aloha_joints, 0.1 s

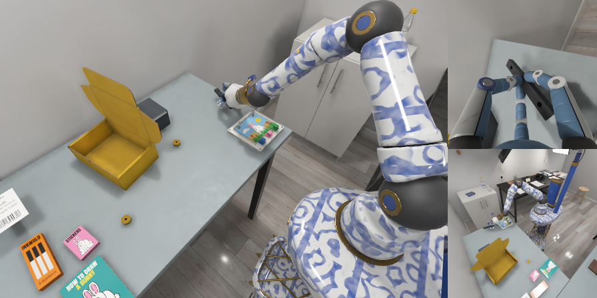R joints 48 52 31 105 -155 32 -42, 657 -272 52, 73 -36 -59, -52 27 -81, 10, tips 0 -9 142, 14 4 145, -15 5 145. Torso joints 556. Base. Camera 257 358 651, 33 -53 -78, -84 -55 2
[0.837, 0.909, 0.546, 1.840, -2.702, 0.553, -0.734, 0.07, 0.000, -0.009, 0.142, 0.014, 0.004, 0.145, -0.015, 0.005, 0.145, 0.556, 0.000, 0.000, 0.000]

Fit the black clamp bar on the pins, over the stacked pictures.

[0.836, 0.892, 0.545, 1.844, -2.689, 0.543, -0.737, 0.00, 0.000, -0.009, 0.142, 0.004, 0.002, 0.141, -0.006, 0.003, 0.141, 0.556, 0.000, 0.000, 0.000]
